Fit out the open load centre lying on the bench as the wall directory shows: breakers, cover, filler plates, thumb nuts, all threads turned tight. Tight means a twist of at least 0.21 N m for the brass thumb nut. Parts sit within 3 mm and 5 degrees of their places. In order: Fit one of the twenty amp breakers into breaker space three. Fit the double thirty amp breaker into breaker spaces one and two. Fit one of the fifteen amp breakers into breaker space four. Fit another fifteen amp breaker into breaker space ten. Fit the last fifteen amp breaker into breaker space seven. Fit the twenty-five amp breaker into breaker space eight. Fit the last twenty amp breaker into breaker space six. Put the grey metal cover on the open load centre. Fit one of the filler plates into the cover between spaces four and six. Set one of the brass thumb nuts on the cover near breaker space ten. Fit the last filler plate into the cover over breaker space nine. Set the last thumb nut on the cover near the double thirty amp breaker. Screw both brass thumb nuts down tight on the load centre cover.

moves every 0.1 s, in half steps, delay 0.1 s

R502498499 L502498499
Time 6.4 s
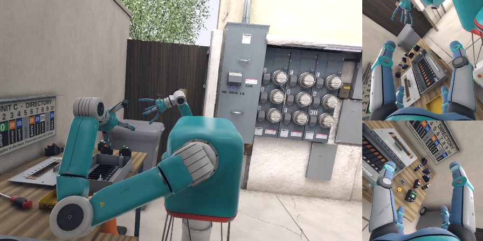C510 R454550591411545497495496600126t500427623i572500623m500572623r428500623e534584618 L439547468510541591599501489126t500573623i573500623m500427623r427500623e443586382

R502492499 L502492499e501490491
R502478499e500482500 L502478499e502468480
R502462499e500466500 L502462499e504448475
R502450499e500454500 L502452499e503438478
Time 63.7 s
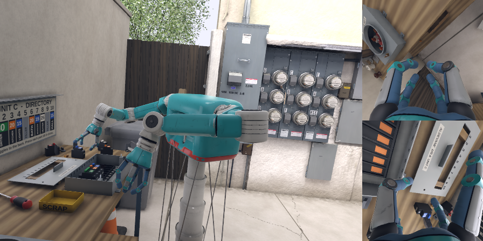C510 R378600567463591482415475547055t500466623i596500609m500534623r408500612e422564643 L465583418467590472500530595027t500521623i521500623m500480623r479500623e553527419

R433494603498528502500
R433494603498526498500
R433496605496524494500
R431496605491524493500
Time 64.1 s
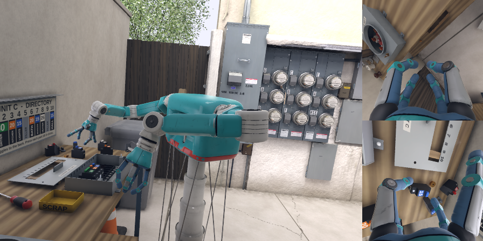C510 R362599589462591487426477563055t500466623i596500609m500534623r408500612e425560654 L465583418467590472500530595027t500521623i521500623m500480623r479500623e553527419

R433496603489524491500e508490524
R435494601487522487500
R440496592487520485500
R447496580485518485500
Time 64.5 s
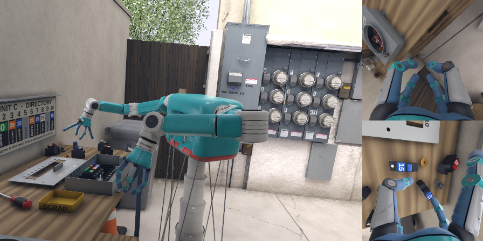C510 R349599608467593486435489575055t500466623i596500609m500534623r408500612e426558657 L465583418467590472500530595027t500521623i521500623m500480623r479500623e553528419

R462510561489512489500
R475524542493508492500
R487526521496504496500
R497520508498502498500
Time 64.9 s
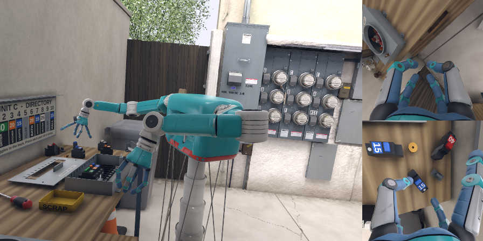C510 R341603620474594481441500581055t500466623i596500609m500534623r408500612e424556654 L465583418467590472500530595027t500521623i521500623m500480623r479500623e553527419

R502512502
hold
hold
hold
R500500498500508500500
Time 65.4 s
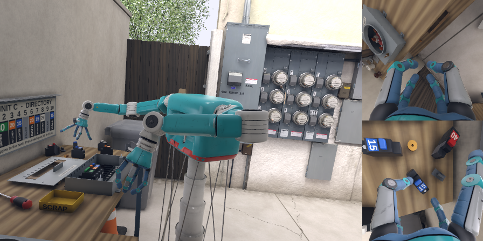C510 R341605620474595481441500581055t500466623i596500609m500534623r408500612e424557654 L465583418467590472500530595027t500521623i521500623m500480623r479500623e553527419

R500506496500518500500
R501516492500522502500
R501526492500522502500
R502534494500514500500
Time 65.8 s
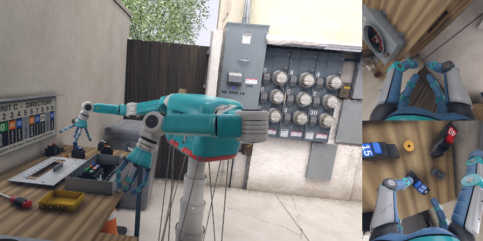C510 R341607619472595484450500587055t500466623i596500609m500534623r408500612e424558653 L465583418467590472500530595027t500521623i521500623m500480623r479500623e553527419

R500534498
R500526500
R502514500
hold
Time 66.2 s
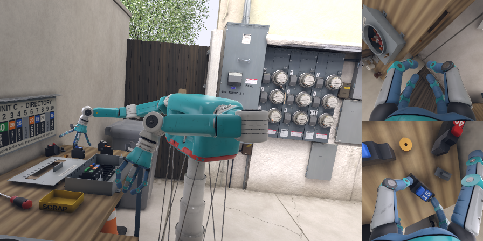C510 R341615618471595485456500590055t500466623i596500609m500534623r408500612e424561651 L465583418467590472500530595027t500521623i521500623m500480623r479500623e553527419

R502498502
Rt500504500m500496500
Rt500511500m500488500
Rt500509498i499500501m500487497r497500497
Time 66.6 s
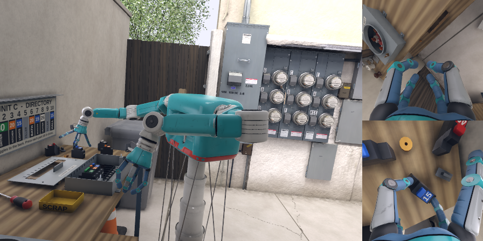C510 R341615618471595485456500590047t500470623i596500609m500531623r408500612e424561651 L465583418467590472500530595027t500521623i521500623m500480623r479500623e553527419

Rt500521491i497500503m500470486r499500499
Rt500529482i495500504m500459471r501500501
Rt500531480i495500504m500457468r503500502
Rt500531480i495500504r504500503
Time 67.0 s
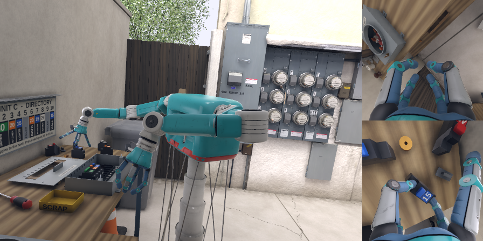C510 R341616618471595485456500590038t500475621i592500612m500526622r410500614e424561651 L465583418467590472500530595027t500521623i521500623m500480623r479500623e553527419

Rt500530481i495500504r504500503
Ri494500504r505500503
Ri494500504r503500502
Ri494500504r502500501
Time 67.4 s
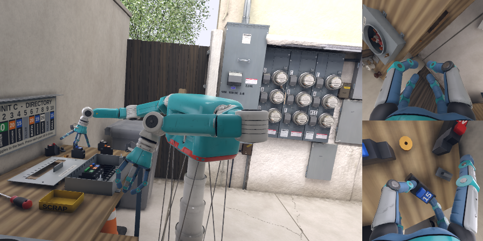C510 R341616618471595485456500590038t500475621i586500616m500526622r415500618e424561651 L465583418467590472500530595027t500521623i521500623m500480623r479500623e553527419

R502494500i494500503m500457468r503500502
R502480500500502500500
R506464498500504500500i496500502
R517450487498514502500i495500502r501500500e505494518
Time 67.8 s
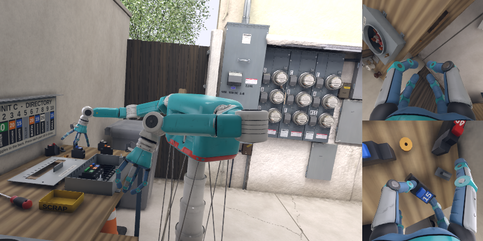C510 R341612618471595486457500590038t500475621i579500620m500526622r418500619e424560652 L465583418467590472500530595027t500521623i521500623m500480623r479500623e553527419

R530442476496524502500e510498523
R544434465494536502500
R555428454492546505500r503500501
R566428445488554503500
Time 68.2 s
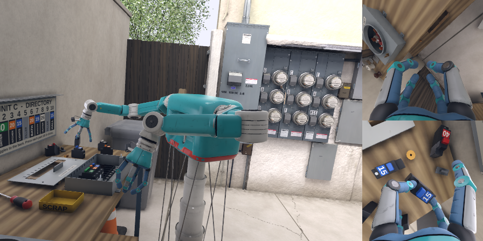C510 R350599611466594491481503598038t500475621i575500622m500526622r419500620e426559658 L465583418467590472500530595027t500521623i521500623m500480623r479500623e553528419

R574432437482560503500r504500502
R581450430476566502500r504500502
R589470426470570498500e500534476
R591486423467574492500e498538466
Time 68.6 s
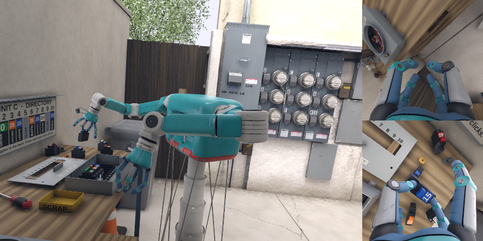C510 R367588597462592493528519594038t500475621i575500622m500526622r424500622e427562656 L465583418467590472500530595027t500521623i521500623m500480623r479500623e553528419

R591494422469574488500e490514467
R589496422473574484500e478484465
R589496424481576481500e469466456
R583498428494576476500e461456435
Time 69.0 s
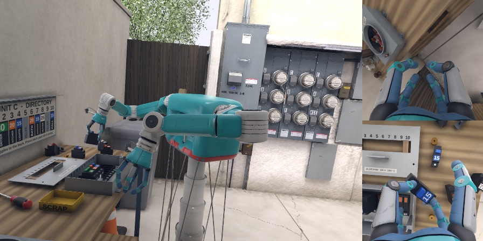C510 R387588580470595495575527560038t500475621i575500622m500526622r425500622e422560648 L465583418467590472500530595027t500521623i521500623m500480623r479500623e553528419

R575496433506572476500e460450417
R566496441516564477500e466448410
R557496450523554478500e474450412
R547496459523546484500e482456419
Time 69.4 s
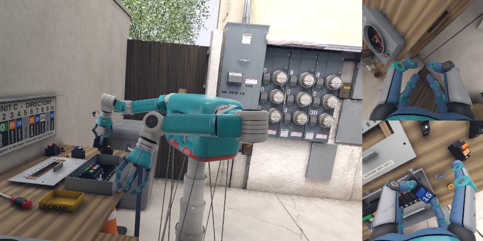C510 R402588567490598517598507520038t500475621i575500622m500526622r425500622e415549629 L465583418467590472500530595027t500521623i521500623m500480623r479500623e553527419

R540498465523540488500e491464428
R530506472519530491500e496472442
R523514480514522495500e499484460
R513520491508512497500e501494480
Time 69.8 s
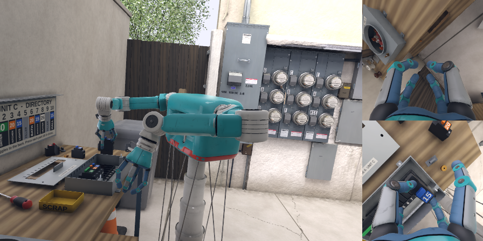C510 R409590562502594533600499497038t500475621i575500622m500526622r425500622e414543616 L465583418467590472500530595027t500521623i521500623m500480623r479500623e553527419

R504518496e499494492
R500510500e498494500
Re500502502
hold
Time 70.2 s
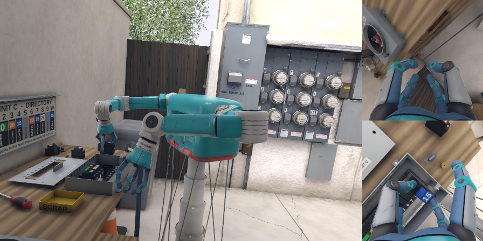C510 R410593561503594534600498495038t500475621i575500622m500526622r425500622e414543615 L465583418467590472500530595027t500521623i521500623m500480623r479500623e553528419

hold
hold
hold
R502514502498500498500e498494504
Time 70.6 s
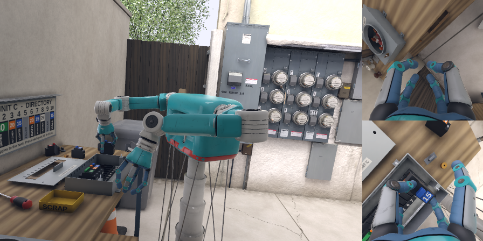C510 R410593561503594534600498495038t500475621i575500622m500526622r425500622e414543615 L465583418467590472500530595027t500521623i521500623m500480623r479500623e553527419

R502534504e498492504
R500550504e500496500
R500558502e500492494
R502552502e499494492
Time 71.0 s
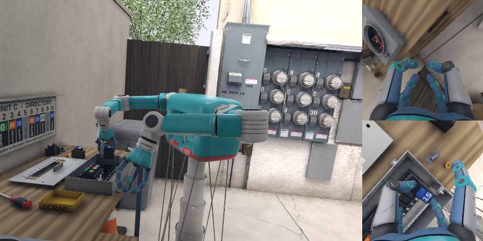C510 R410604561504594534600497495038t500475621i575500622m500526622r425500622e414541615 L465583418467590472500530595027t500521623i521500623m500480623r479500623e553527419

R502538500e502506494
R500532500e502512496
R500532502e502516496
R502530502
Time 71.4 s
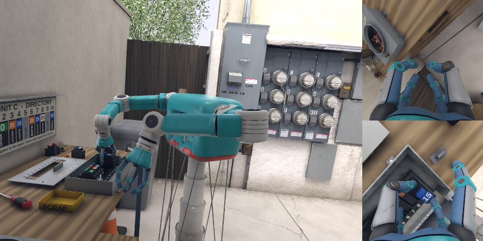C510 R410612561504594534600497495038t500475621i575500622m500526622r425500622e414543614 L465583418467590472500530595027t500521623i521500623m500480623r479500623e553527419

R502530500
R502536504
R500538502
R500538502
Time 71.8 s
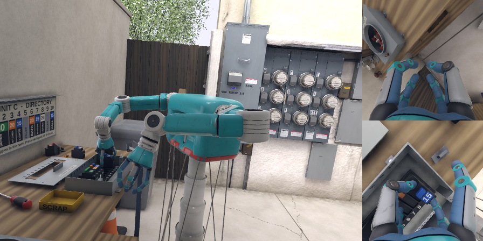C510 R410613561504594534600498495038t500476620i575500622m500527621r425500622e414544613 L466583418467590472500530595027t500521623i521500623m500480623r479500623e553527419

hold
Rm500457471
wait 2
R502526502
R502516502
R502502502
R502492502
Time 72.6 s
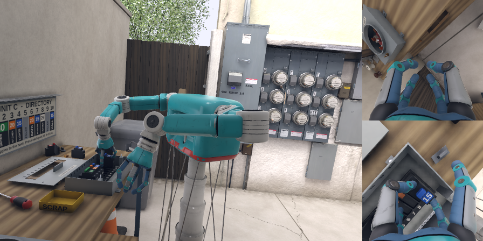C510 R410613561504594534600497495037t500476620i575500622m500527621r425500622e414544614 L465583418467590472500530595027t500521623i521500623m500480623r479500623e553528419

R502488500
R502486500
R502486500
Rm500457468
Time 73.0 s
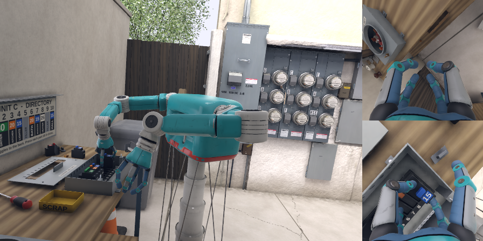C510 R410612561505594534600497495038t500475621i575500622m500526622r425500622e414543614 L465583418467590472500530595027t500521623i521500623m500480623r479500623e553528419

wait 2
R502492500
R502498500t500524487m500465478
Rt500509497m500486495
Rt500499500m500501500
Rt500498500m500502500
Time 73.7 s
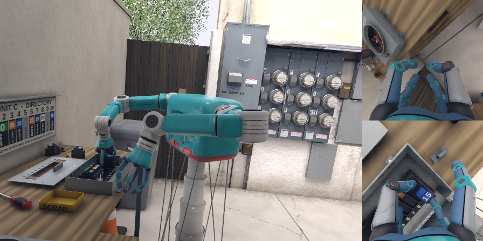C510 R410612561505594533600497495040t500474622i575500622m500527622r425500622e414543614 L465583418467590472500530595027t500521623i521500623m500480623r479500623e553528419

Rt500497500m500502500
hold
Ri501500499m500502500r499500499
Rt500501500m500501500
Rt500499500i508500496m500502500r491500496
R502488502t500498501i513500493r486500492
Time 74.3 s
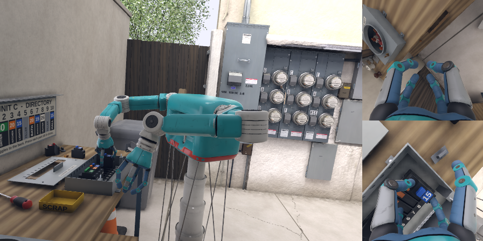C510 R410612561504594533600497495046t500471622i576500621m500530623r424500621e414543614 L465583418467590472500530595027t500521623i521500623m500480623r479500623e553528419

R502476502t500497501i516500491m500502500
R500470500i512500492r490500493
R500472500t500498501i508500494r491500493
R502478500
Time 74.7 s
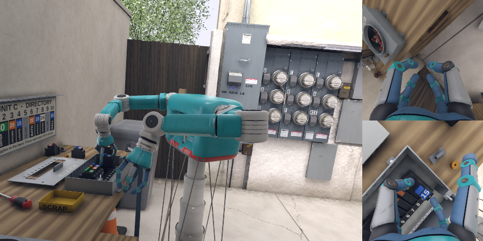C510 R410609561504594534600497495050t500469623i592500612m500532623r411500614e414542614 L465583418467590472500530595027t500521623i521500623m500480623r479500623e553528419

R502486502i503500497
Ri503500497
Ri503500497r499500499
hold
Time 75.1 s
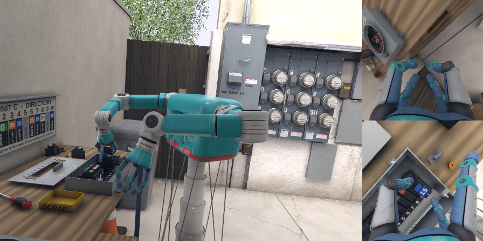C510 R410606561504594534600497495052t500467623i593500612m500532623r404500609e413540615 L465583418467590472500530595027t500521623i521500623m500480623r479500623e553528419

hold
R500482502498498500500t500506500m500496501
R496466504496494502500
R481468515486482507500t500506500m500496500
R466480528477468512500t500505500m500494500
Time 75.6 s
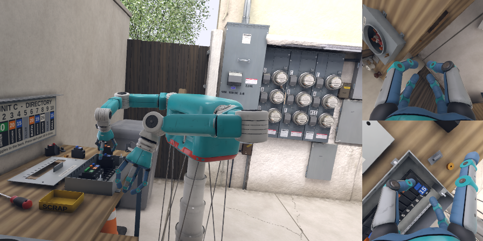C510 R408601562500596529600499502043t500473623i593500612m500529623r404500608e413537619 L465583418467590472500530595027t500521623i521500623m500480623r479500623e553528419

R451490542471454516500t500504498m500494498
R437492548469444522500t500515494i502500499m500478491r503500503
R424494555478434524500t500504499i503500497m500494498r500500501
R412494562488426523500t500511496i501500499m500485494r503500503
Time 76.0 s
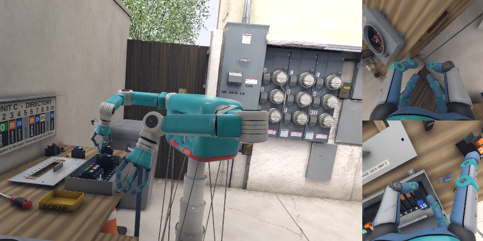C510 R394600572479598504590518539017t500484620i594500611m500515619r405500609e415534640 L465583418467590472500530595027t500521623i521500623m500480623r479500623e553528419

R404494567503422518500t500492503i503500498m500509504r499500499
R403494569519422511500
R408496563524428502500
R416496556526434496500m500505502
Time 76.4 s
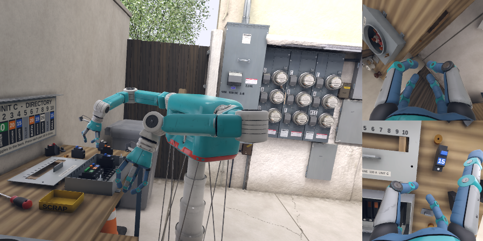C510 R372600585472596497553519583031t500477623i595500609m500522622r406500610e419531651 L465583418467590472500530595027t500521623i521500623m500480623r479500623e553528419

R429496549526444492500
R443498540521454490500i502500498
R456510529515464491500
R469522520512474493500
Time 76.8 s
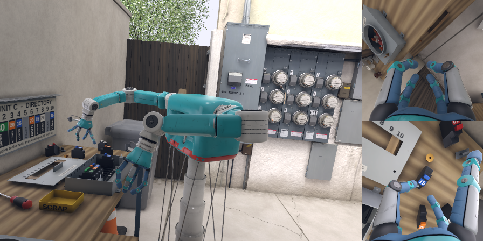C510 R359601594478598502521503598034t500476623i595500610m500523623r405500610e417533647 L465583418467590472500530595027t500521623i521500623m500480623r479500623e553528419

R485526513506486496500r498500498
R496522504502494500500
R500512502
hold
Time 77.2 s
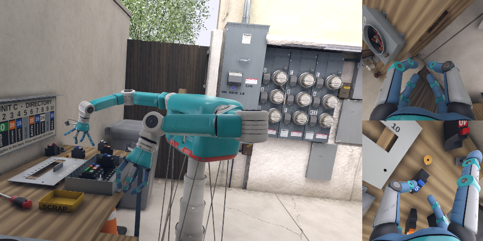C510 R356606595479598503515500599034t500476623i595500610m500524623r406500610e417535645 L465583418467590472500530595027t500521623i521500623m500480623r479500623e553528419

Rr497500497
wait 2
R504510496500498500500
R503526490500496500500
R501536492
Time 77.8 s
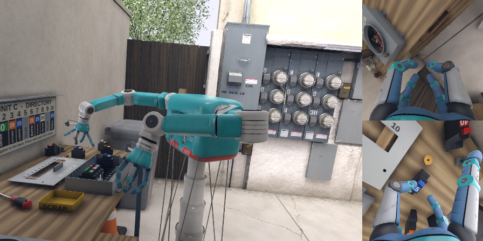C510 R357607595479598503514500599034t500476623i595500610m500524623r406500610e417536644 L465583418467590472500530595027t500521623i521500623m500480623r479500623e553528419

R500534498
R502526502
R502514502
hold
